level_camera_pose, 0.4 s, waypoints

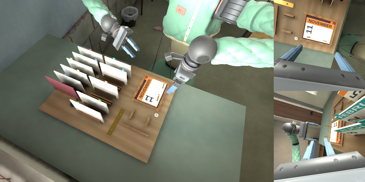R 3 529 549, 62 19 -76, -46 87 -16, 31. L 175 551 399, -22 97 10, 40 0 91, 110. Base. Camera 1530, 2 85 53, 100 -2 0
R501632387562519424454587484031 L544638350478597510540500591110 B500500500

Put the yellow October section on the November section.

R488622389572526436442573464031
